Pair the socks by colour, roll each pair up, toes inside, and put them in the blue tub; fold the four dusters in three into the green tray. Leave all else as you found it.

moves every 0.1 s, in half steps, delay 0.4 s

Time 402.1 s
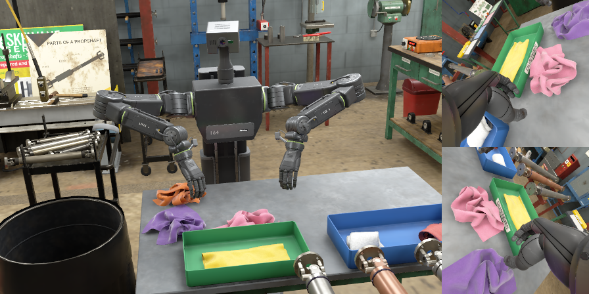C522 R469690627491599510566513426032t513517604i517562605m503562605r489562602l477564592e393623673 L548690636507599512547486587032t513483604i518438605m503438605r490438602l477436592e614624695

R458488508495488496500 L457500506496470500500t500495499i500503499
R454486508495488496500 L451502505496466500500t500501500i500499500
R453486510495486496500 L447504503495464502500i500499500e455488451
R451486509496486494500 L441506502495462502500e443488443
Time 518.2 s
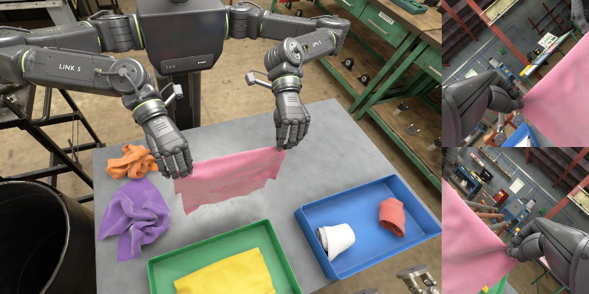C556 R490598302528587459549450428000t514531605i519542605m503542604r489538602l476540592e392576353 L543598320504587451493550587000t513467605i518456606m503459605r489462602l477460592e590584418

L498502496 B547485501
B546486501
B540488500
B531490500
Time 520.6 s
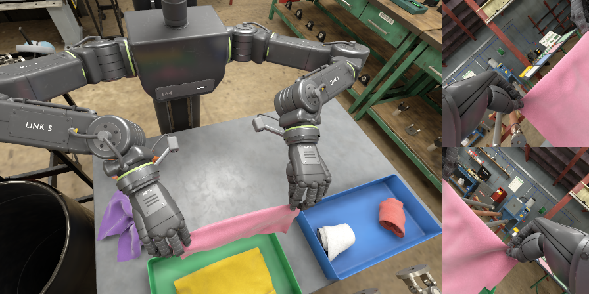C556 R492598268528587459549450428000t514531605i519542605m503542604r489538602l476540592e394576318 L545598286505587451493550587000t513467605i518456606m503459605r489462602l477460592e592584384

hold
hold
hold
hold
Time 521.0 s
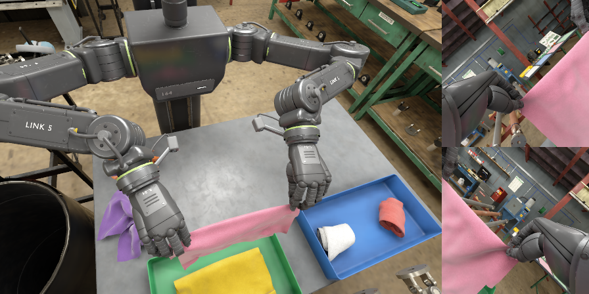C556 R492598268528587459549450428000t514531605i519542605m503542604r489538602l476540592e394576318 L545598286505587451493550587000t513467605i518456606m503459605r489462602l477460592e592584384

hold
hold
hold
hold
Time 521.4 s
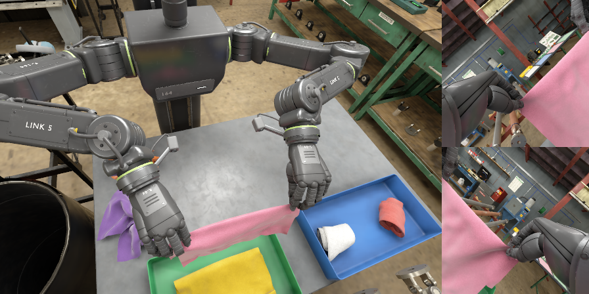C556 R492598268528587459549450428000t514531605i519542605m503542604r489538602l476540592e394576318 L545598286505587451493550587000t513467605i518456606m503459605r489462602l477460592e592584384

hold
hold
hold
hold
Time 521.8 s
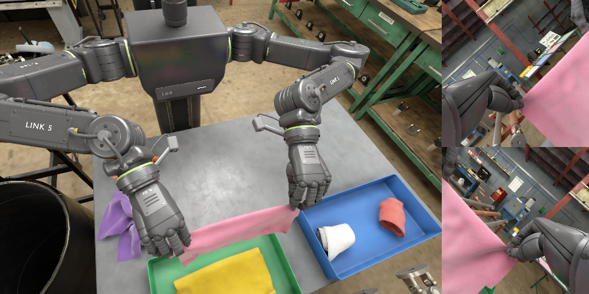C556 R492598268528587459549450428000t514531605i519542605m503542604r489538602l476540592e394576318 L545598286505587451493550587000t513467605i518456606m503459605r489462602l477460592e592584384

R502500488 L502500488
R504500473498500499500 L504500473497500500500
R507502457497500497500 L505502458
R506502448 L506502448496500499500
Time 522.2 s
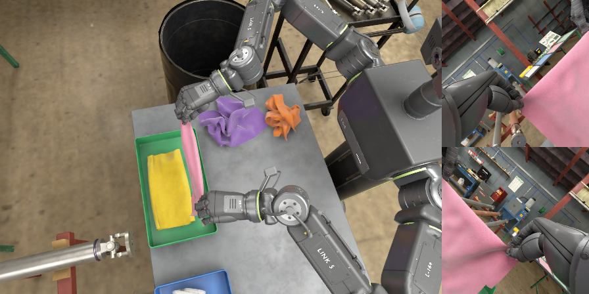C569 R487658327456587476424450459000t514531605i519542605m503542604r489538602l476540592e548636419 L500658273450587501587550498000t513467605i518456606m503459605r489462602l477460592e592644215

R443504499500500504500 L443502499500500504500
R441504500498500506500 L441504500501500506500
R439504499498500506500 L440506497500500507500
R437506498498500506500e484508473 L437506498500500507500e467508529
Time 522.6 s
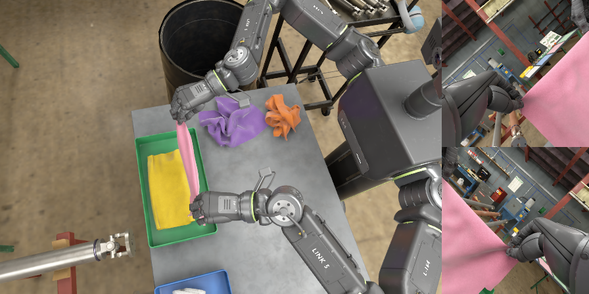C569 R483658326456586476424450459000t514531605i519542605m503542604r489538602l476540592e547636418 L496659272450586501586550498000t513467605i518456606m503459605r489462602l477460592e590645216

R437508498497500505500e483506470 L437508498500500507500e469506530
R437514498497500505500 L437512498501500506500
R442518498497500505500 L440518497501500506500
R444524498498500506500 L443524496501500506500
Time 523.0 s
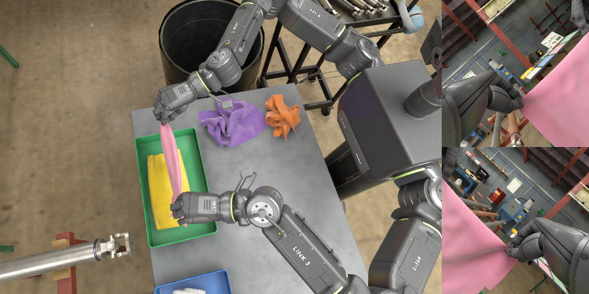C569 R472660326454585475425448459000t514531605i519542605m503542604r489538602l476540592e544638414 L485660272448585501585552498000t513467605i518456606m503459605r489462602l477460592e584646220

R447528497 L447528497
R452530497498500503500 L454530497500498504500
R459528497498500503500 L460528496500498504500
R468524498 L466526497500500504500
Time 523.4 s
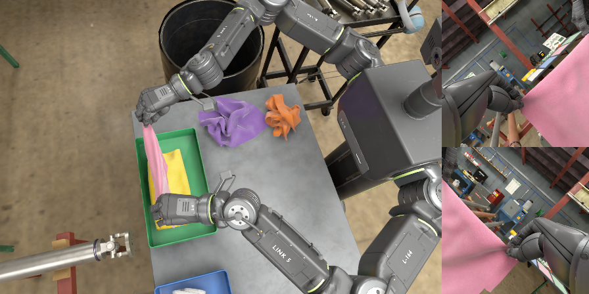C569 R461662325452584474426445460000t514531605i519542605m503542604r489538602l476540592e542640409 L474662272446584502584554498000t513467605i518456606m503459605r489462602l477460592e579648226

R479516499 L479516499500500504500
hold
hold
hold
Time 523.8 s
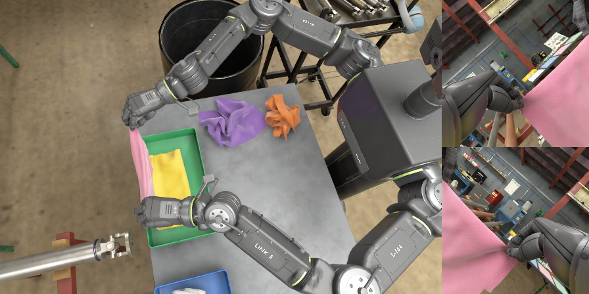C569 R452667325451583473428444460000t514531605i519542605m503542604r489538602l476540592e539643405 L465667271444583501583556498000t513467605i518456606m503459605r489462602l477460592e574651231

hold
L502500501
hold
R503500499499500502500
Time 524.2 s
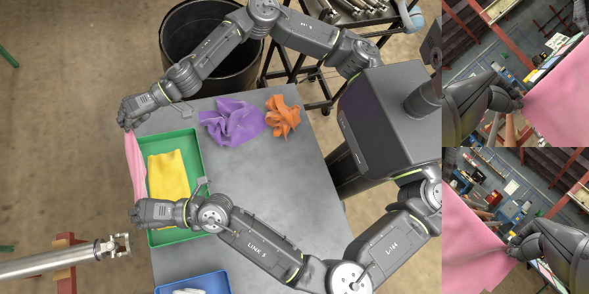C569 R449669325450582473428443460000t514531605i519542605m503542604r489538602l476540592e538645403 L462669271442582501582558498000t513467605i518456606m503459605r489462602l477460592e572653232

hold
hold
hold
hold
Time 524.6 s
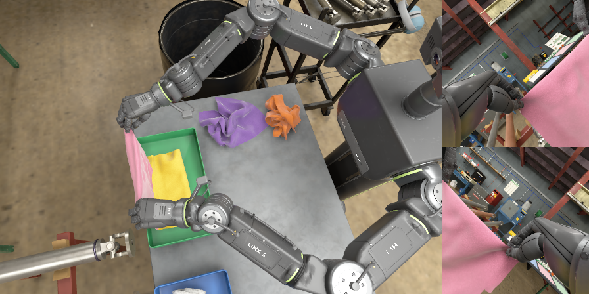C569 R449669325450582473428443460000t514531605i519542605m503542604r489538602l476540592e538645403 L462669271442582501582558498000t513467605i518456606m503459605r489462602l477460592e572653233

hold
hold
hold
hold
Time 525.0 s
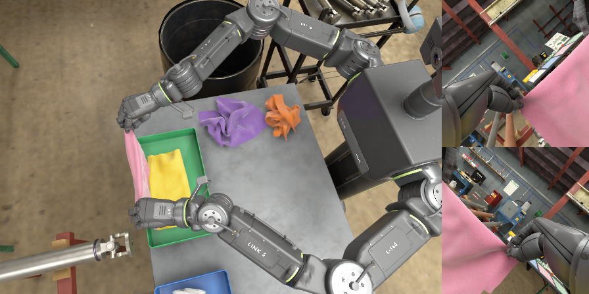C569 R449669325449582472428442461000t514531605i519542605m503542604r489538602l476540592e538645403 L462669271442582501582558498000t513467605i518456606m503459605r489462602l477460592e572653233

hold
hold
hold
hold
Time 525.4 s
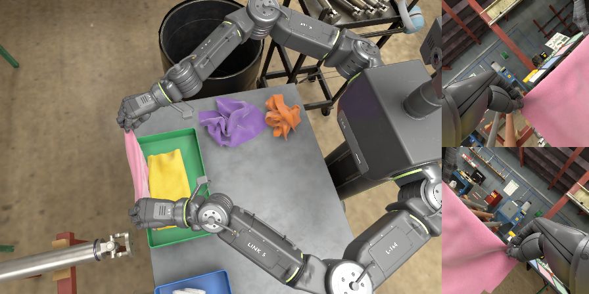C569 R449669325449582472428442461000t514531605i519542605m503542604r489538602l476540592e538645403 L462669271442582501582558498000t513467605i518456606m503459605r489462602l477460592e572653233

hold
hold
hold
hold
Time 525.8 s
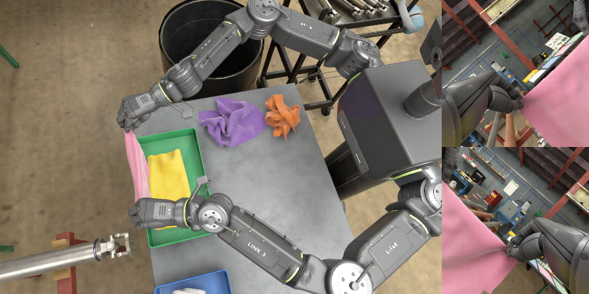C569 R449669325449582472428442461000t514531605i519542605m503542604r489538602l476540592e538645403 L462669271442582501582558498000t513467605i518456606m503459605r489462602l477460592e572653233

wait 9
R502512501502500497500 L500512500500500496500
R502528501504500493500 L500526500499500490500
R506538502506502490500e495496485 L504538500501500487500
R515538503506500490500e497498493 L515538503500500486500
R533536504506500490500e503500509 L533536507500500488500
R551534509506500487500 L550534511499500487500e515498481
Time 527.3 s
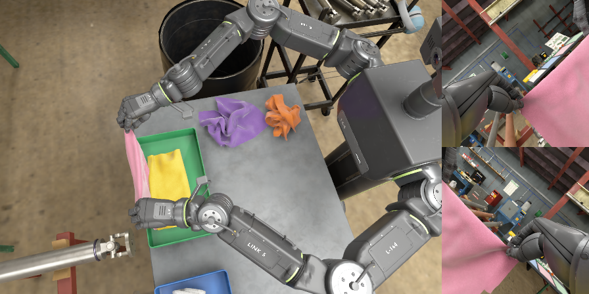C569 R449670325450582472428443461000t514531605i519542605m503542604r489538602l476540592e538645403 L462670271443582501582557498000t513467605i518456606m503459605r489462602l477460592e572653233

R562536514506500487500 L561536516499500487500
R564536515506500487500 L564536515500500486500
R562540514508500488500 L563540517501500484500
R561544513509500487500 L560544515501500484500
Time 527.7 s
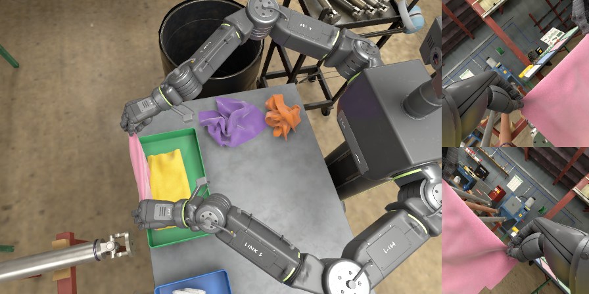C569 R450677325455586476425448459000t514531605i519542605m503542604r489538602l476540592e538645403 L463676271449586501586551498000t513467605i518456606m503459605r489462602l477460592e572654233

R561546513508500484500e509500523 L558546513501500484500
R561546513507500485500 L558548513499502483500
R558546513507500485500 L558548513498502484500
R555548514508500488500 L556548512500500486500
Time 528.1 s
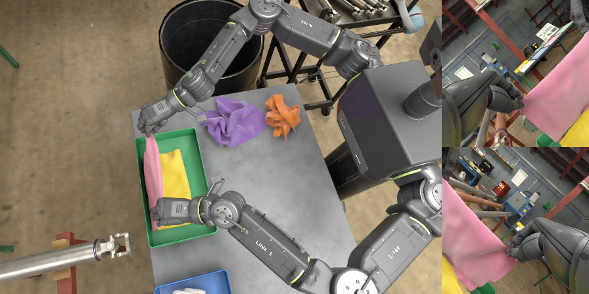C569 R462684328461590479421456457000t514531605i519542605m503542604r489538602l476540592e540647410 L475684274457590501590543498000t513467605i518456606m503459605r489462602l477460592e576655227

R552546512508500488500 L553544513500500488500
R548544510505500489500 L549544513500500488500
R547542509504500491500 L545542512500500488500
R542538508504498491500 L541538510499500490500
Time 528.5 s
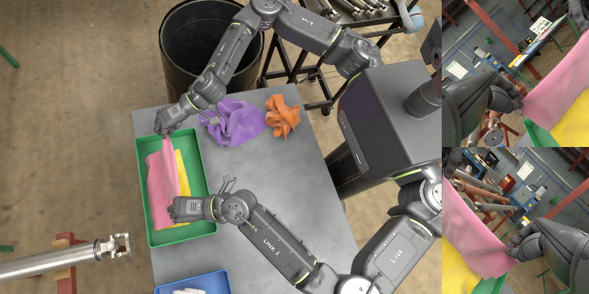C569 R472692330469594483418465456000t514531605i519542605m503542604r489538602l476540592e542648414 L485693277465594501594535497000t513467605i518456606m503459605r489462602l477460592e579657224

R537536509504498493500 L538536508499500490500
R531532508504500493500e503504507 L532530506500500493500
R524522503 L523520505
L512510503
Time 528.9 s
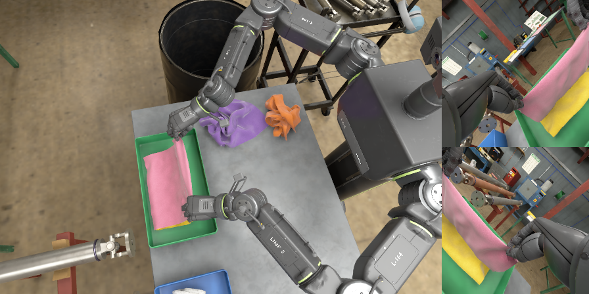C569 R480700332474596486416471455000t514531605i519542605m503542604r489538602l476540592e543651417 L493700279472596501596528498000t513467605i518456606m503459605r489462602l477460592e581660222

R506500499501500498500
R503498499
hold
hold
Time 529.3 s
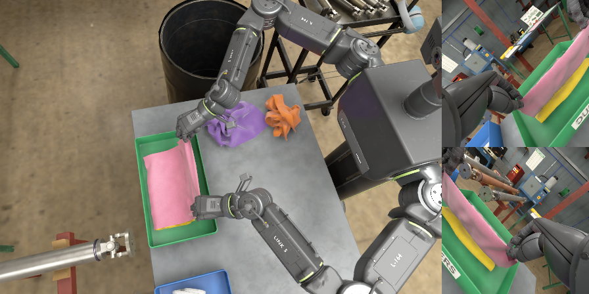C569 R485705334478597488415475454000t514531605i519542605m503542604r489538602l476540592e544652418 L498705280475597501597525498000t513467605i518456606m503459605r489462602l477460592e582662222

hold
hold
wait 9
R489502498499500502500 L491502496
R476504497 L478504493e488494511
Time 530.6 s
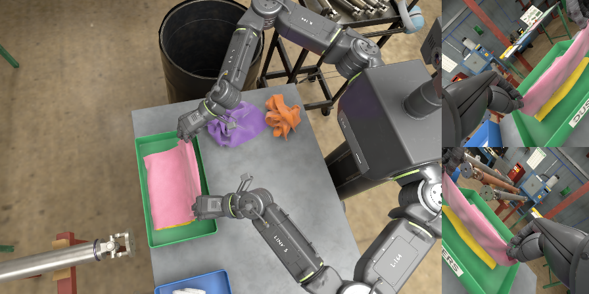C569 R485706333478597488415475454000t514531605i519542605m503542604r489538602l476540592e544651418 L498706280475597501597525498000t513467605i518456606m503459605r489462602l477460592e582662222

R466508494498500503500 L468508491499500502500
R459512493 L462512490500500504500
R458514492497500505500 L457514489
R456518491 L455518488498500506500
R454522490497500505500 L453522489500500507500
R452526490498500506500 L453526489500498507500
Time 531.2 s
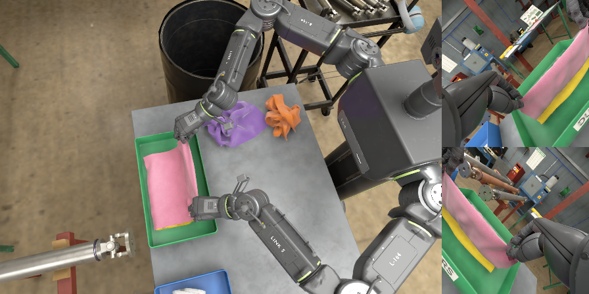C569 R481707333477597488415474454000t514531605i519542605m503542604r489538602l476540592e542653415 L494707279475597501597525498000t513467605i518456606m503459605r489462602l477460592e580662223

R450532489497502508500e483522463 L451530487500498507500
R450534489497502508500 L451534487500498507500
R453538489495504508500 L453538489501496510500
R454538490496504509500 L454540490500496512500
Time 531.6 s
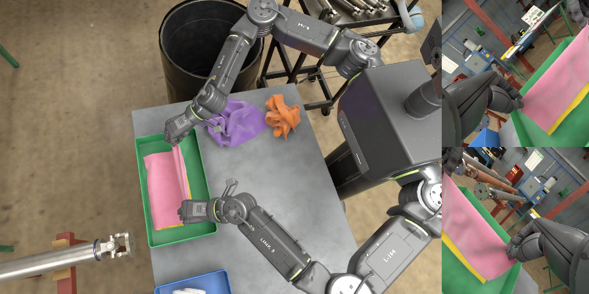C569 R474710331476596486416472454000t514531605i519542605m503542604r489538602l476540592e540655412 L487710277473596500596527498000t513467605i518456606m503459605r489462602l477460592e578664226

R457542489495504511500 L457540489499496513500
R460542491495506511500 L460542488499496513500
R463542491494506513500 L463542491500494512500e486534536
R467542493495506511500 L466542490500494512500e485534538
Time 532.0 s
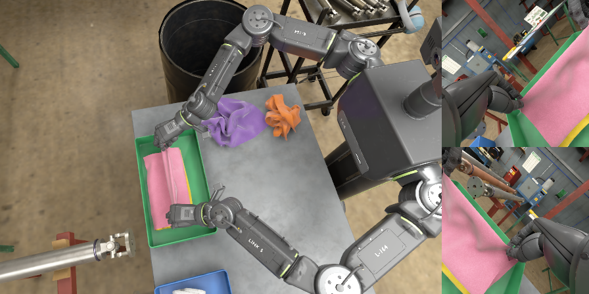C569 R465716329472595485416468455000t514531605i519542605m503542604r489538602l476540592e538659406 L478716275469595500595531499000t513467605i518456606m503459605r489462602l477460592e575668230

R471542493495506511500 L471540493500494512500e488534537
R473540494496506509500 L475538494500494512500
R478536493496506509500 L478534493501494510500
R482530495497506508500 L482532495499496509500
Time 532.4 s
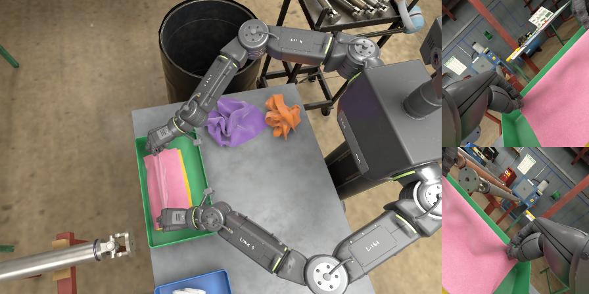C569 R457723327466593483417462459000t514531605i519542605m503542604r489538602l476540592e537667400 L470723273463593499593537501000t513467605i518456606m503459605r489462602l477460592e572674236

R491520496
R497510501498502503500 L498510499
hold
hold
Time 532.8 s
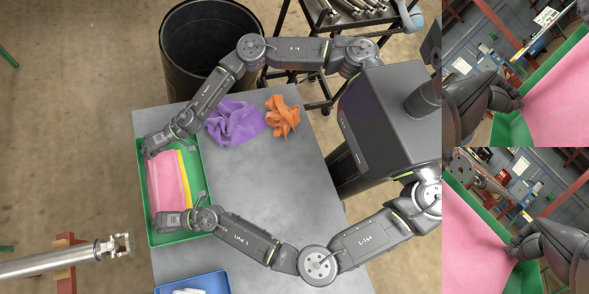C569 R451730326461590482418457462000t514531605i519542605m503542604r489538602l476540592e537675395 L465730272458591498590543504000t513467605i518456606m503459605r489462602l477460592e570680241

hold
hold
hold
hold
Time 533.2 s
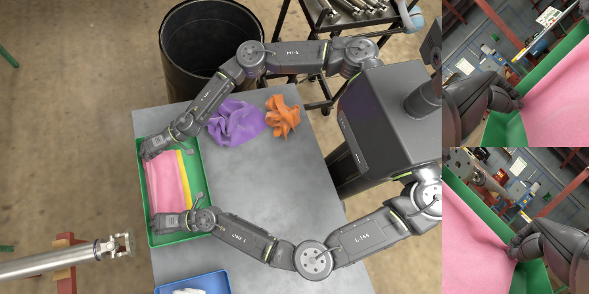C569 R450733326459589482418455464000t514531605i519542605m503542604r489538602l476540592e537679393 L463733271455589497589545505000t513467605i518456606m503459605r489462602l477460592e570683244

R503496499
R501496498
hold
hold
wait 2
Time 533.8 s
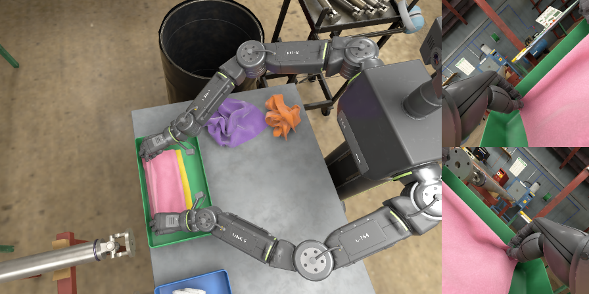C569 R450733326458589482418455464000t514531605i519542605m503542604r489538602l476540592e537679393 L463733272455589497589545505000t513467605i518456606m503459605r489462602l477460592e570683244

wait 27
R504500500501500503500m500497499 L503500499501498503500
R506500502500500504500t500511496i498496498m500501500r500504500l499504501 L503502499501498506500t500490495i499507497m500499499r500496500l499496501
R506502502498500506500t499500499i499506501m500508501r500509500l499511501 L503502499502498508500t500501498i500496499m500491500r500492500l499490501
R506502502t499493500i499512501m500513501r499515500l500517501 L504502500500498507500t499509500i500489500m500490500r500485500l500485500
R507500500497500505500t499491500i499514500m500512500r500511500l501513499 L506500502500498507500t500511501i500488500m501488501r500489500l500485500
R507498500497500505500i499509499m500507500r501507500l501507499 L506498502500500507500t500509501i500491500r501493500l501492499
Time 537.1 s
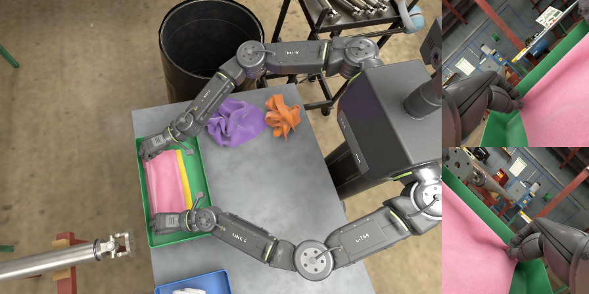C569 R450733325458589482419454464000t514531605i519542605m503542605r489538602l476540592e537680393 L463733271455589497589545505000t513467605i518456606m503459605r489462602l477460592e570683244

R504494500498500506500i500503499r501505500 L504494500t500504500i500497499r500495500l501496500
R502490501498500506500 L503490499500500504500t500501500m500498500
R498484499 L500484500500500504500i500501500l500499500
R497478501 L497478498r500499500
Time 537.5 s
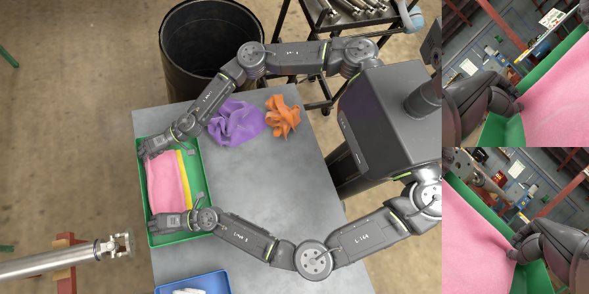C569 R450733326455587481420451465017t513525604i518555606m503554605r489552602l476556592e538682394 L463733272451587497587549506017t513475605i518445606m503447605r489448602l476444592e571686244

R494472498500500500500 L493472496500500500500
R491466499502500497500 L492466495500500496500
R491462499503500492500 L492462495500500493500
R491458499504500491500e484442487 L493458496501500491500
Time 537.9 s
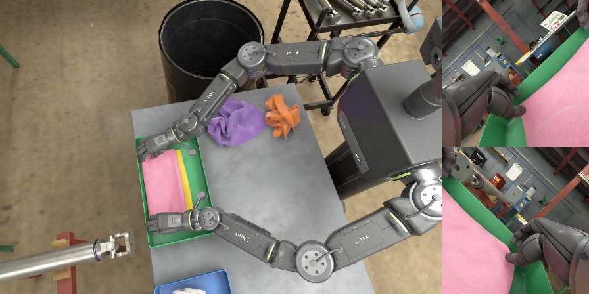C569 R450732326453586480421449465020t513523604i518556605m503556605r490556602l476557592e539683395 L463732272449586497586551506021t513477605i518444605m504444605r489444602l477442592e572686243

R499452502506498487500 L500452496500502486500
R507444504508496484500 L508444498500504481500e488434490
R521438509510492478500 L523438501502508475500
R534434514512490474500 L537436505501510472500
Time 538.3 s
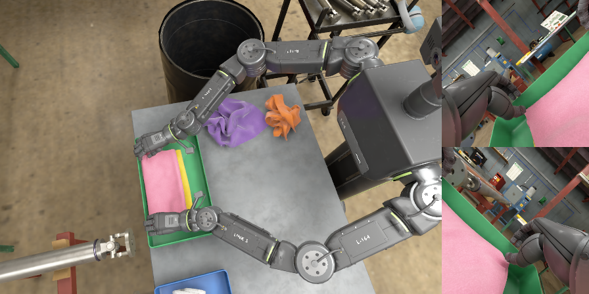C569 R448727325454587480421450465020t513523604i518556605m503556605r490556602l476557592e537678394 L461727271450587497586550506021t513477605i518445605m504444605r489444602l477442592e571683243

R549436520513490473500 L552438505501512469500
R557444522513490475500 L559444505500512471500
R546462518510492480500 L548462503500508478500
hold
